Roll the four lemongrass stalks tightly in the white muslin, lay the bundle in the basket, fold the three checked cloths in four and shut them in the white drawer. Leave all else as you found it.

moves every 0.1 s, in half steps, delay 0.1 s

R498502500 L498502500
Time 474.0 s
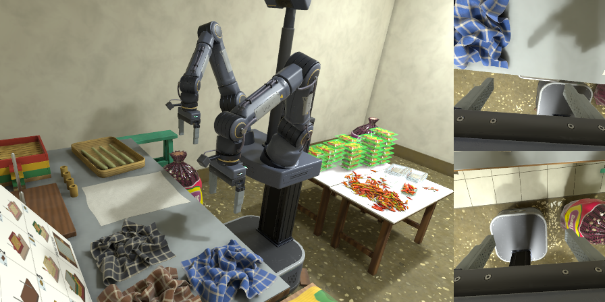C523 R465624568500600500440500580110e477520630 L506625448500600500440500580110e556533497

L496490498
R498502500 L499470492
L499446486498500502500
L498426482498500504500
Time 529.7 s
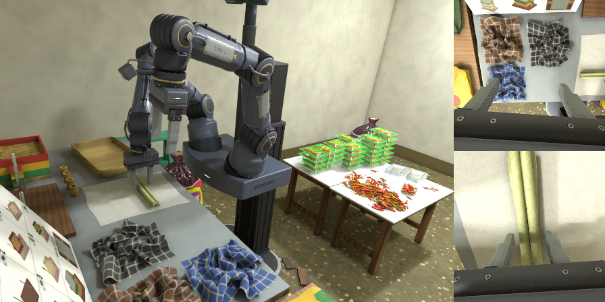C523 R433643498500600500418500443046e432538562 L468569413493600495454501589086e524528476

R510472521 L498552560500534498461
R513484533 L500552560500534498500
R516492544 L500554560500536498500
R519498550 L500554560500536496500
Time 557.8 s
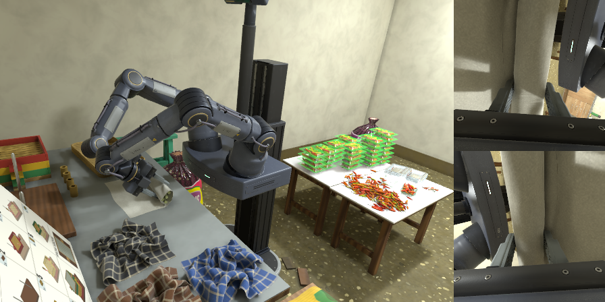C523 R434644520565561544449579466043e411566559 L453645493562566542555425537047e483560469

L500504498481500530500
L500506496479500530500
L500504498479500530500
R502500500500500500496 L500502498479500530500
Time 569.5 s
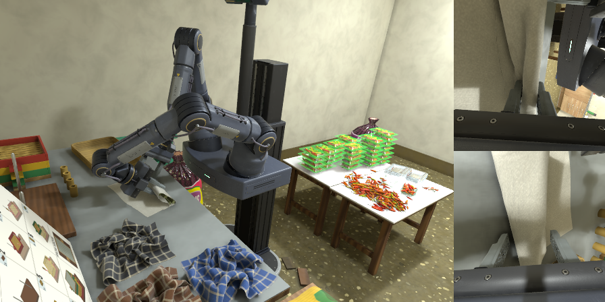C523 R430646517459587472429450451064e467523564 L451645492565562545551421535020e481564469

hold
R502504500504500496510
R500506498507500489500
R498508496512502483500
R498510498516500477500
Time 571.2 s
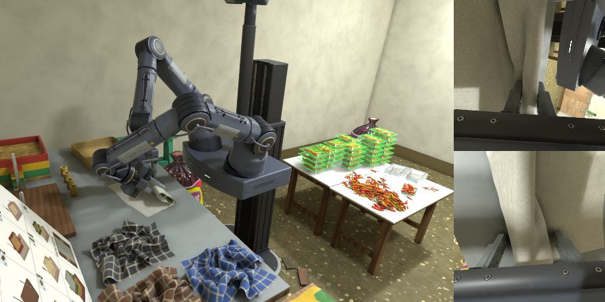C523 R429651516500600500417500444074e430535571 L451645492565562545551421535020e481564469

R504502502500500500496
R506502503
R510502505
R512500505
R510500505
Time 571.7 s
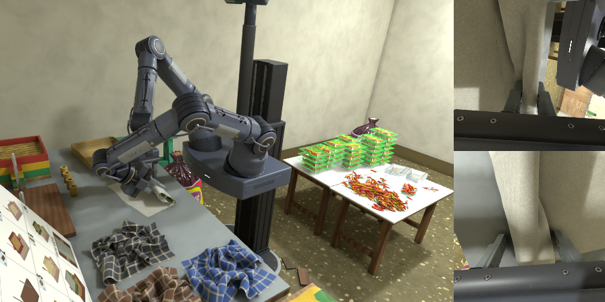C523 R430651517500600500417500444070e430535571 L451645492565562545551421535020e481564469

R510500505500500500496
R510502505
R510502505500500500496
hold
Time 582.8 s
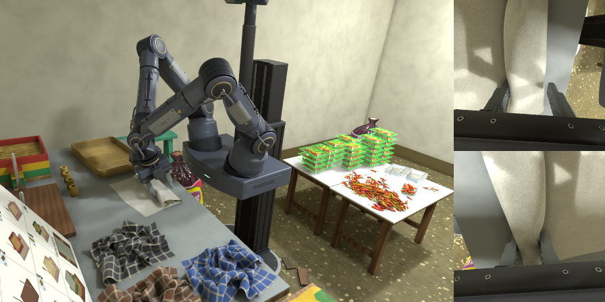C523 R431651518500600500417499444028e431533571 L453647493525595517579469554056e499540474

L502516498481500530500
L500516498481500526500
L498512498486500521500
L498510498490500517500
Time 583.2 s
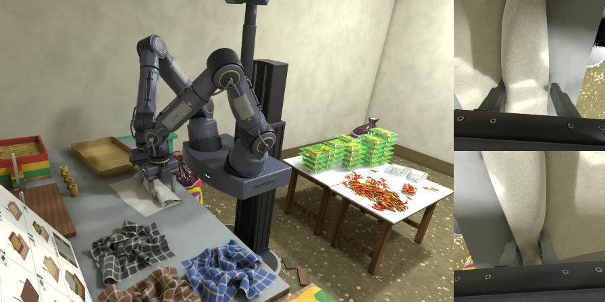C523 R431651518500600500417499444028e431533571 L453650493507600504582492556066e503534478

L502506498493500511500
L504504500
hold
hold
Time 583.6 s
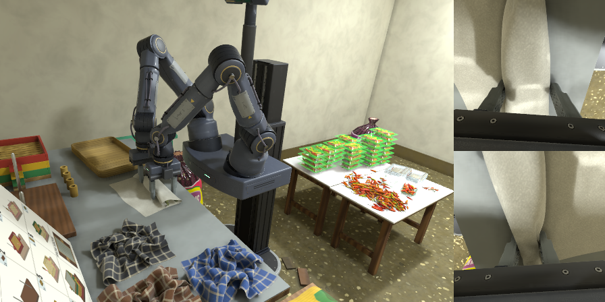C523 R431651518500600500417499444028e431533571 L453651493500600500582500557066e504531481

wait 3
L502502498
hold
L502502498
hold
hold
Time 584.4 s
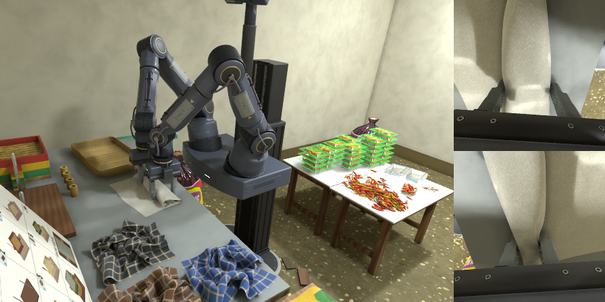C523 R431651518500600500417499444028e431533571 L453651493500600500583500557066e504532481

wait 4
R502502500500500500510 L502500498500500500496
R502502500500500500504 L500500498
L496502496
L495502493
R504502500500500500496 L495502493500500502496
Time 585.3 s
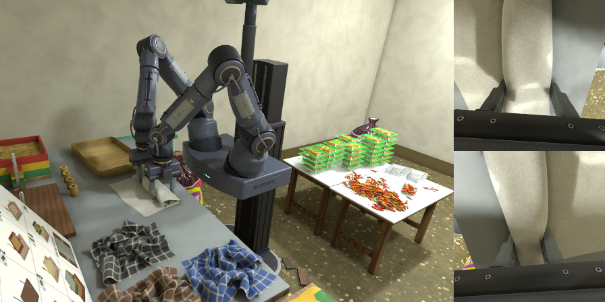C523 R431651518500600500417499444038e431534571 L452651492500600500583500556062e504532481

R504502500500500500497 L494502495
L496502496500500500496
L496502496
R502500500 L498502496500500500496
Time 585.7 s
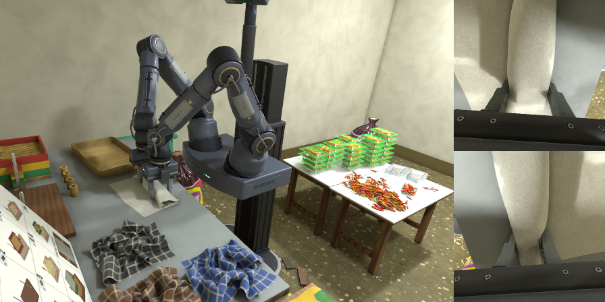C523 R431651518500600500417500444034e431534571 L451651491500600500582500557054e503533480

hold
L502500498500500502496
hold
L502502500500500500496
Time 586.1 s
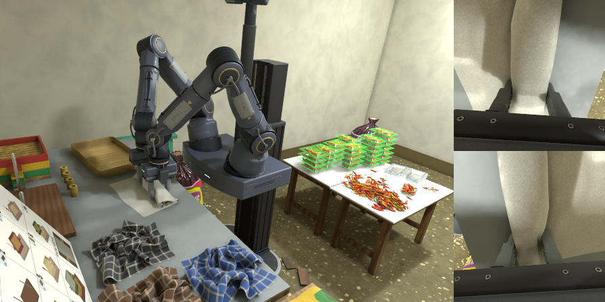C523 R431650518500600500417500444035e431533571 L450651491500600500582500557046e503533480

L502502500
L502502500500500500496
hold
L504500500500500500496
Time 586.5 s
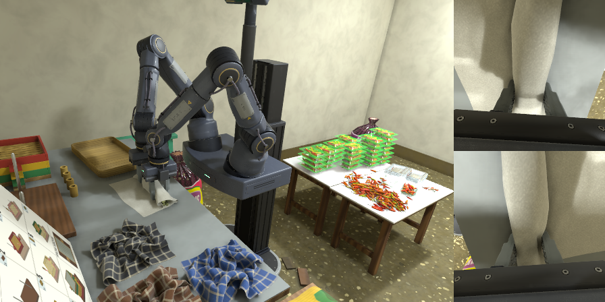C523 R431651518500600500417500444035e431533571 L450651491500600500582500557039e503533480

hold
L502500500500500502496
L502502498
L502502498500500500496
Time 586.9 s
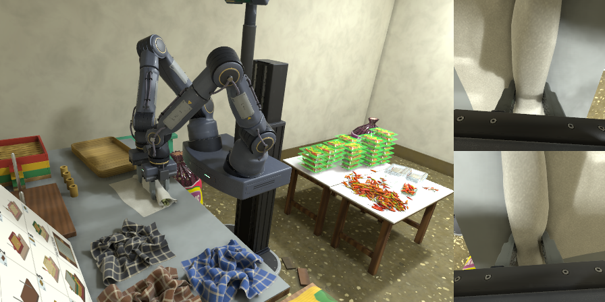C523 R431651518500600500417500444035e431533571 L450651491500600500582500557036e503533480

L504502500500500500505
hold
hold
hold
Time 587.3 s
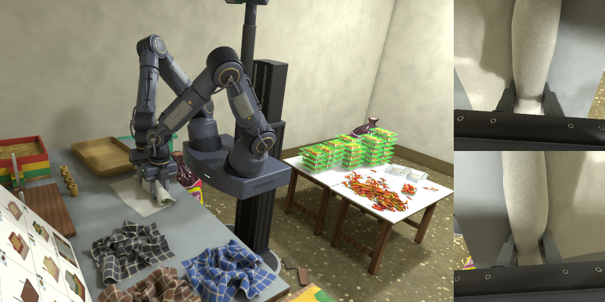C523 R431651518500600500417500444035e431533571 L450651491500600500582500557035e503533480

hold
hold
hold
hold
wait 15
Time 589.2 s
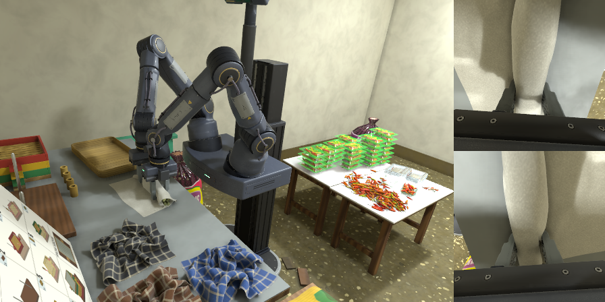C523 R431651518500600500417500444035e431533571 L450651491500600500583500556035e503533480

hold
hold
hold
hold
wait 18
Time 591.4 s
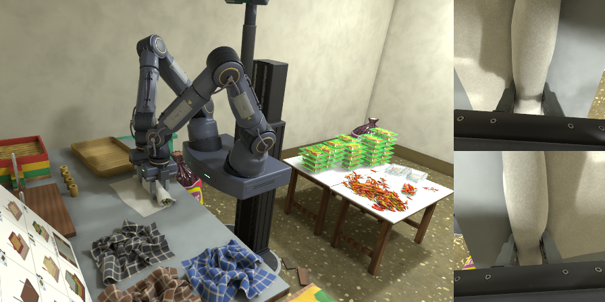C523 R431651518500600500417500444035e431533571 L450651491500600500583500557035e503533480

hold
hold
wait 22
R504502500505500494500 L502500498503500494500
R506500503509500487500 L504498500507500487500
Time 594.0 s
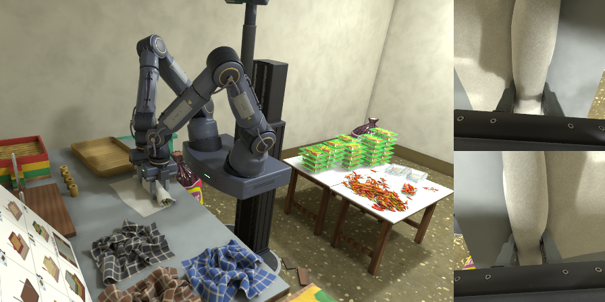C523 R431651518500600500417500444035e431533571 L450651491500600500583500557035e503533480

R506498503514500479500 L506496503514500479500
R506494503516500475500 L506494503518500476500
R508494501519500472500 L508494503520500474500
R508492503519500472500 L508494503519500474500
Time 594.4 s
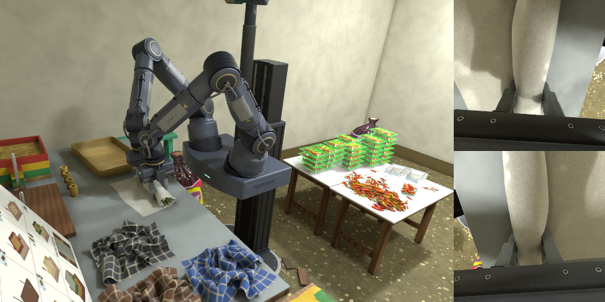C523 R432650519513599509418515444035e425538571 L450650491513599509582485556035e501537476

R508494503519500474500 L508492505519500474500
R508494503519500474500 L508494503519500474500
R508494503519500474500 L506494503519500474500
R506494503519500474500 L506496503519500474500
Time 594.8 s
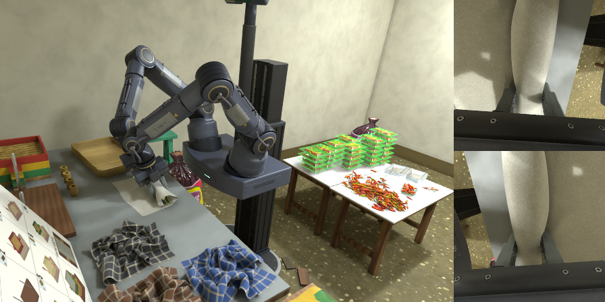C523 R433648519529593520423536447035e419545569 L451648492529593520577464553035e496543472

R506494503519500472500 L508494503519500472500
R508494503519500474500 L508496503519500474500
R508494503517500473500 L508496505519500474500
R508496503517500473500 L508496503519500474500
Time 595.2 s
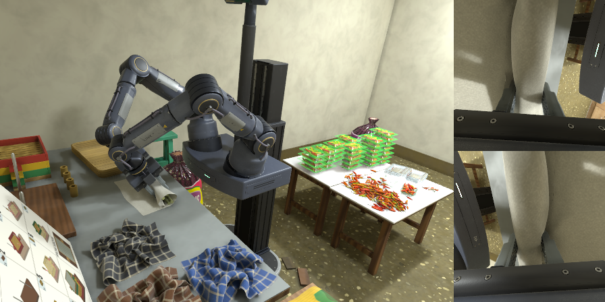C523 R434647520549581533433559455035e415554564 L452647492549581534567441546035e489552470

R506498505519500474500 L508496503517500473500
R506496505519498474500 L508496503519500474500
R506496503519500474500 L508496503519500474500
R508496503516500475500 L508498503516500475500
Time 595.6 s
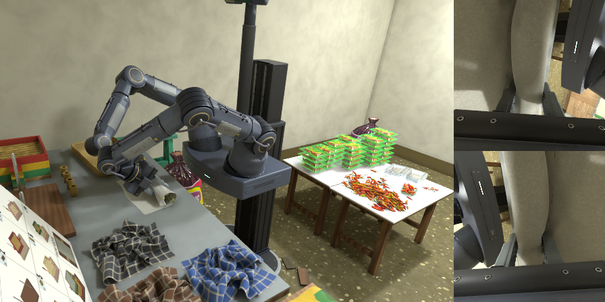C523 R434646520563564543447576463035e412564560 L453646493563565543553424536035e483561469

R506498503512500481500 L506498503512500481500
R506498503507500489500 L506500503507500489500
R504500500505500494500 L504500500505500494500
hold
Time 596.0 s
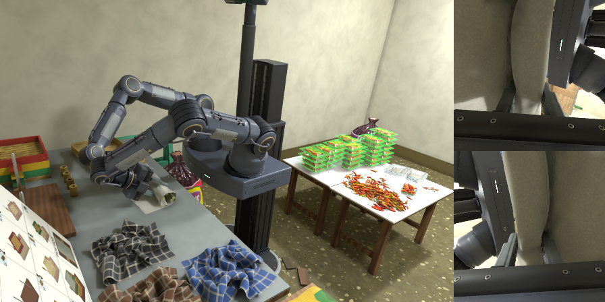C523 R435645521571551548458586471035e410572557 L453645493571551549542414529035e478569468

hold
hold
R504500500
hold
hold
R504500500
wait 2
R504500500495500506500 L504502500495500508500
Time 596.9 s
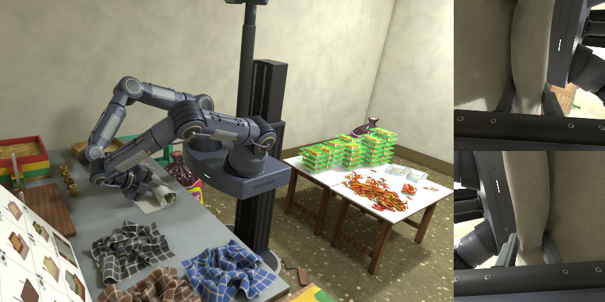C523 R435645521572550549459587472035e410572557 L453645493571550549541413528035e478570468

R504502500491500513500 L504504500491500513500
R504504500486500521500 L504504500486500521500
R504506500484500525500 L502506500484500525500
R502504500481500526500 L502504500481500526500
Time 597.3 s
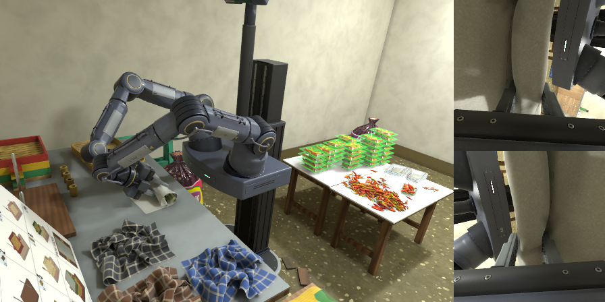C523 R435645521567558546452581467035e411567559 L454646493567558546548419533035e481565468

R502504500481500528500 L502506500481500528500
R502506500481500528500 L502506498481500528500
R502506500481500528500 L502506500481500528500
R502506500481500526500 L502506500481500526500
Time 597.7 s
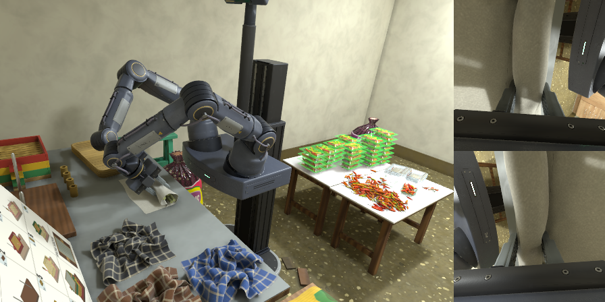C523 R435646521554576537437565457035e414556564 L453647493554576537563435542035e487554469

R502506500481500526500 L502508500481500528500
R502508498481500526500 L502508498481500526500
R502508498481500528500 L502508498481498528500
R502508500481500528500 L502508500481498528500
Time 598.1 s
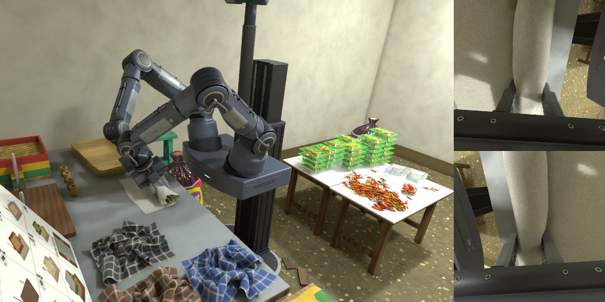C523 R435648521538589526427546450035e418547568 L453648493538589526574454550035e494545472

R502506500481500526500 L502508498481500528500
R502508500481500526500 L502508498481500526500
R502508498481500528500 L502508498481500526500
R502508500483500527500 L502508498481500526500
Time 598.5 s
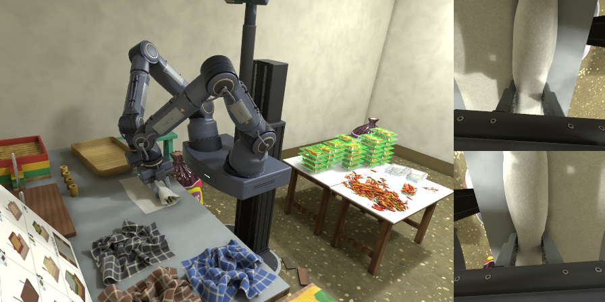C523 R435649520520597513420524445035e424539572 L453649493519597513580477555035e500538475

R502508500484500525500 L502506498484500525500
R502506500488500519500 L502504500488500519500
R502504498493500513500 L502504500493500511500
R502504498495500506500 L502504500495500506500
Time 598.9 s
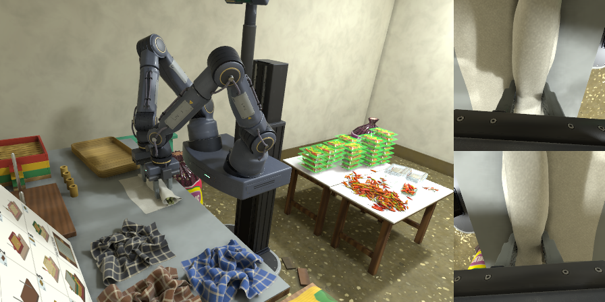C523 R435650520503600501418503443035e431533572 L453650493502600502583497556035e504532480

hold
hold
hold
hold
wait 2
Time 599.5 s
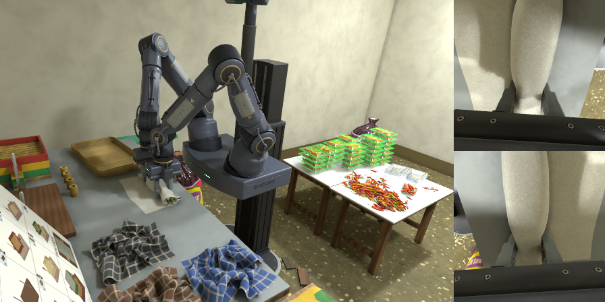C523 R435650520500600499418500443035e432532572 L453651493500600500583500556035e504531481

hold
L504500500500500500515
hold
hold
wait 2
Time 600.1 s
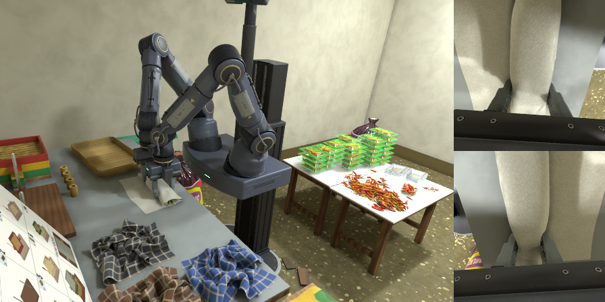C523 R435650520500600499418500443034e432532572 L453651493500600500583500556050e504531481

hold
hold
hold
hold
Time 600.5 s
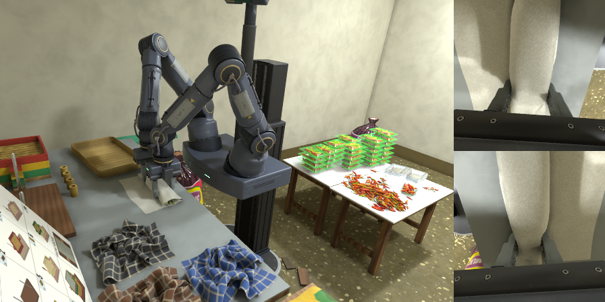C523 R435650520500600499418500443035e432532572 L453651493500600500583500556050e504531481

hold
hold
L500482498
L499462494
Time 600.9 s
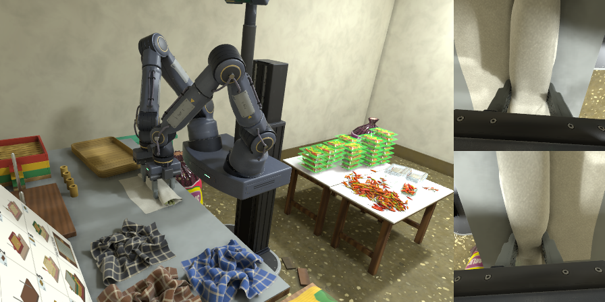C523 R435650520500600499418500443035e432532572 L453650493500600500583500556050e504531481

R504502500 L493446487
L486444477500500502500
L472458457497500506500
L461480442495500510500
